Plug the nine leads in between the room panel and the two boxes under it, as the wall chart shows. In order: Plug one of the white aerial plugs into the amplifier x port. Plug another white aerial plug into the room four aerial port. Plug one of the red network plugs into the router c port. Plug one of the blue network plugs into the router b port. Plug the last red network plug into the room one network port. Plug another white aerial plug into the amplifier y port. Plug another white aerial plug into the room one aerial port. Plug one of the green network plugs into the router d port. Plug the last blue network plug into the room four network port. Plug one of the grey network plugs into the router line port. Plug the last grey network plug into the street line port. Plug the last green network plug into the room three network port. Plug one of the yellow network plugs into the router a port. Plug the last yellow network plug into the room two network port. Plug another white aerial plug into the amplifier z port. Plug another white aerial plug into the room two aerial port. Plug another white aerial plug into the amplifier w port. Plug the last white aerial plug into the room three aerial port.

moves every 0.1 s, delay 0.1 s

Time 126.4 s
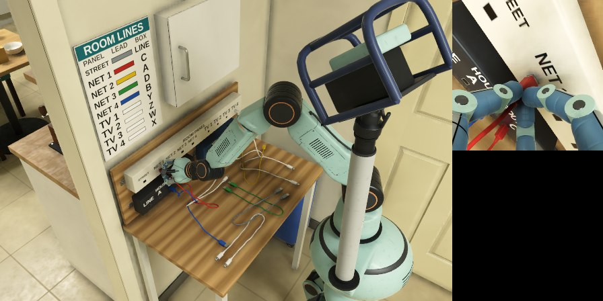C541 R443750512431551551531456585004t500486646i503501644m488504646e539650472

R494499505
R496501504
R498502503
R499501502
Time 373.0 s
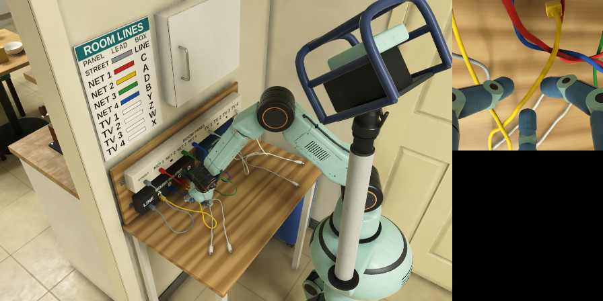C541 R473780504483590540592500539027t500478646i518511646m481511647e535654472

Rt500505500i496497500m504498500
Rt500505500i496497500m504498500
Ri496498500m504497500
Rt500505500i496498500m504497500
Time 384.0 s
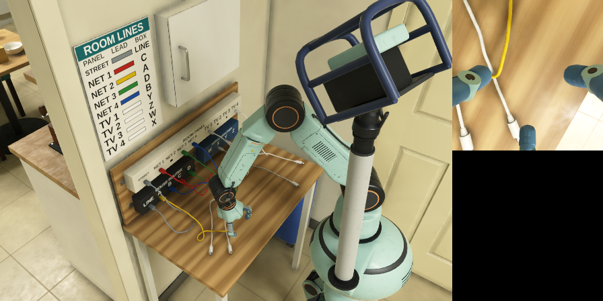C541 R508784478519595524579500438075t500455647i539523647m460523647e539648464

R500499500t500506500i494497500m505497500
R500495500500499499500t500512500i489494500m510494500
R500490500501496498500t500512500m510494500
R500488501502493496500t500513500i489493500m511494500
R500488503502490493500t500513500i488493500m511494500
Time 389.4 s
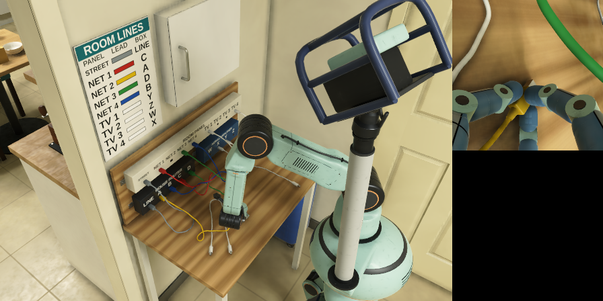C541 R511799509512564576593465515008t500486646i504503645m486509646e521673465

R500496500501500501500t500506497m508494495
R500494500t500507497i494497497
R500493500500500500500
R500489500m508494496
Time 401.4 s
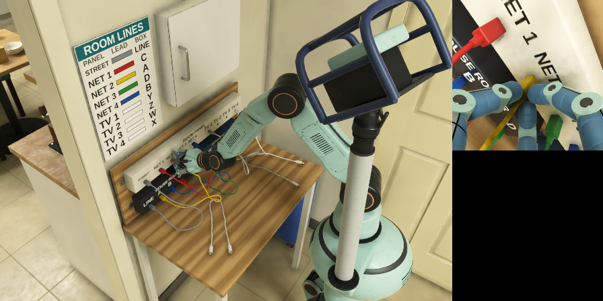C541 R452751525430550551531456584012t500484646i510506645m487507646e544647479

R500499500m496503500
R504497497
R509494494500499499500
R515490491501498497500
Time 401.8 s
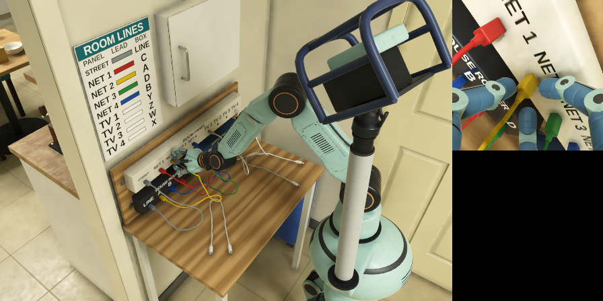C541 R453750524430550551531456585026t500479647i517511646m482511646e544647479

R521488488501496495500
R527488487502493492500
R532488487505489489500
R532490488506488488500
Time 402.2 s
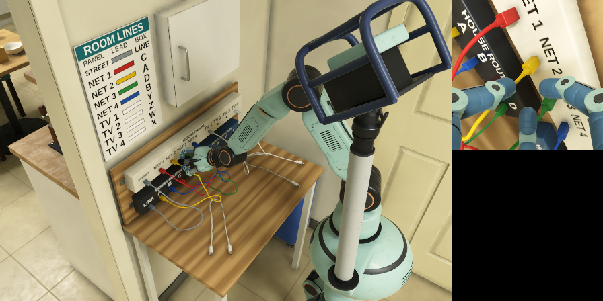C541 R463745519431555547519451585026t500479647i518511646m482511646e553640476

R530492490505488487500
R529495492505488486500
R528497494506488487500
R526498496506488488500
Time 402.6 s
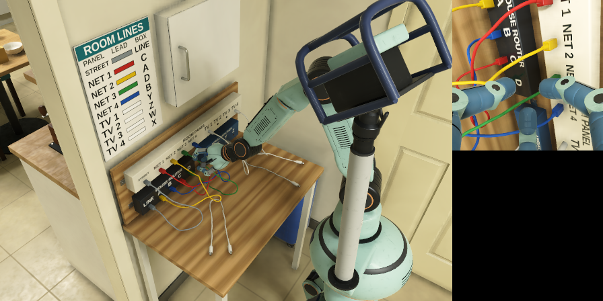C541 R477742515434564540493443582026t500479647i518511646m482511646e565632474

R526499496505487487500
R525500497505487487500
R524501498505487487500
R523502498505487488500
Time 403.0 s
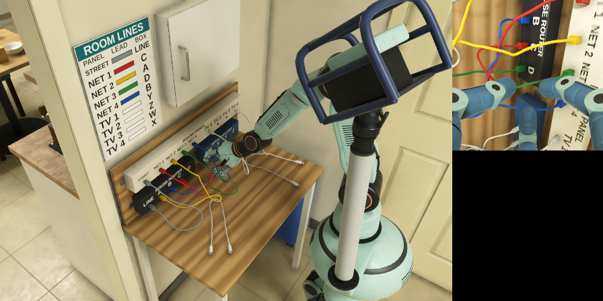C541 R488742513440573533467440573026t500479647i518511646m482511646e575628472

R523502499505487488500
R523503499504487488500
R522503500504486488500
R521504501504486488500
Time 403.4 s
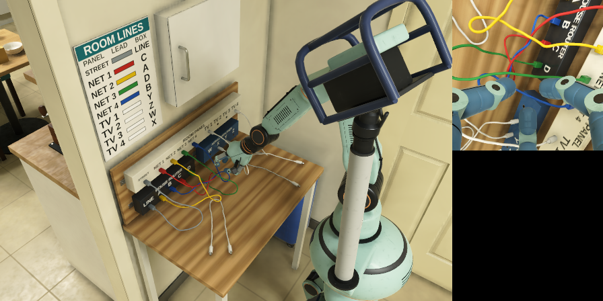C541 R499743511448581526440444557026t500479647i518511646m482511646e582625470

R521504501504486488500
R521504501503486489500
R521505502502486488500
R520505502502486488500
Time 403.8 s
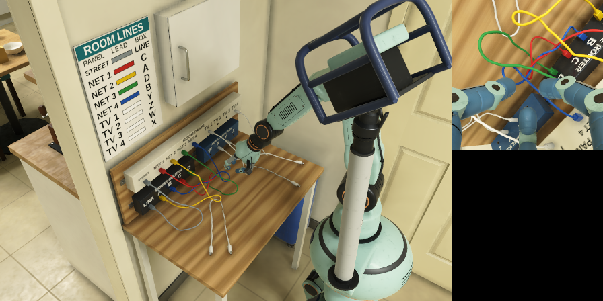C541 R509745511458589520421454539026t500479647i518511646m482511646e585625469

R520505503502485489500
R519505503501485489500
R519505503501485489500
R519505504501485488500
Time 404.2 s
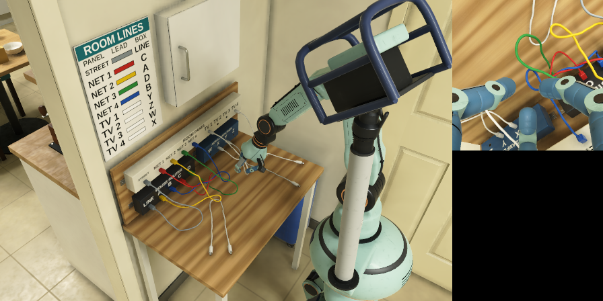C541 R518747512469594514407467518026t500479647i518511646m482511646e586625469

R519505504500485488500
R518505505499485489500
R518506507498485489500
R518506508498485489500
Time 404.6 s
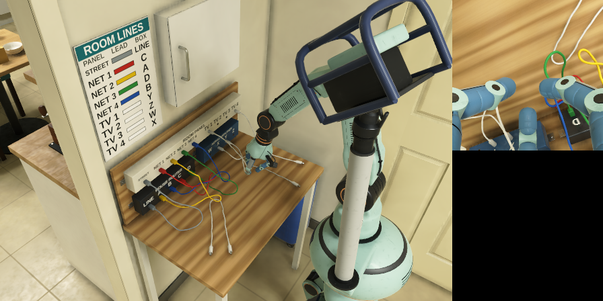C541 R526750514483598507402483496026t500479647i518511646m482511646e584625472

R517506508497485489500
R516506509496486490500
R515507511496485490500
R515508513495485490500
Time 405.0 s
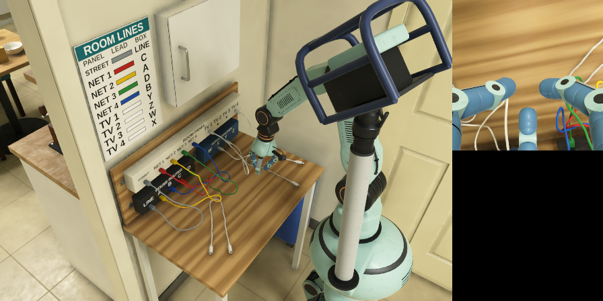C541 R533752518495600500403495477026t500479647i518511646m482511646e582627475

R513507514494485490500
R512507516494485490500
R510508517494486491500
R509508518493486492500
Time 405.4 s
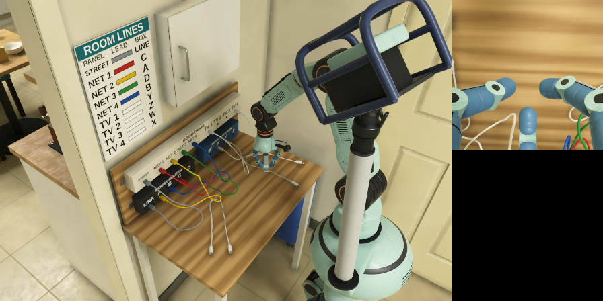C541 R540756525512599490412506453026t500479647i518511646m482511646e574632486

R508508519492485493500
R506508521492484493500
R504508522492484493500
R502508523492485494500
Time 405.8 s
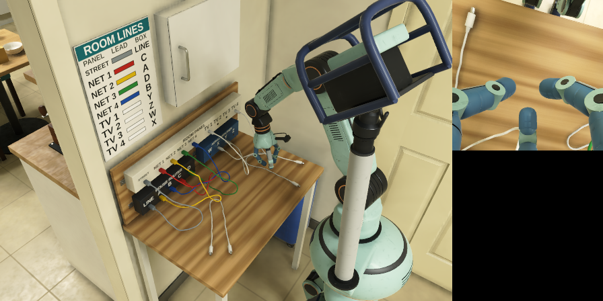C541 R543758532524596483424508435026t500479647i518511646m482511646e569637493

R502508523492485495500
R502509523492485495500
R503511523491485494500
R504514523490486494500
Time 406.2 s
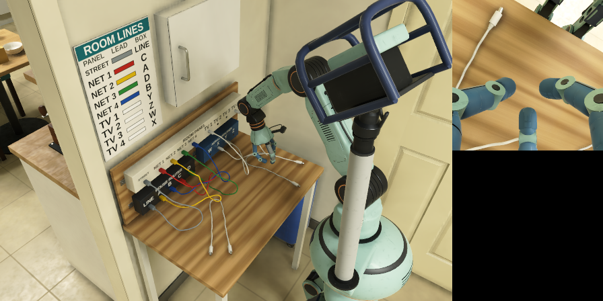C541 R544762542536591478442503419026t500479647i518511646m482511646e563646504

R506516522489487495500
R509518519488487495500
R511521516488488494500
R513524512487490494500
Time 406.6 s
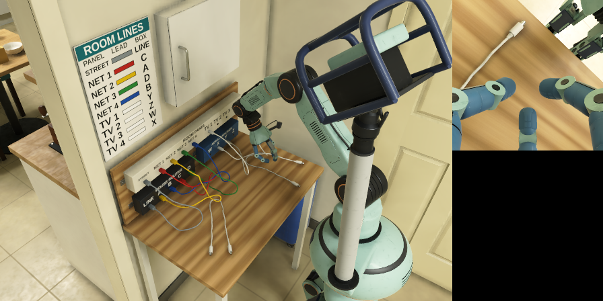C541 R548769551549582470459491409026t500479647i518511646m482511646e557659515

R514525507486491494500
R516526502486491494500
R517526498486492494500
R516523495488494495500
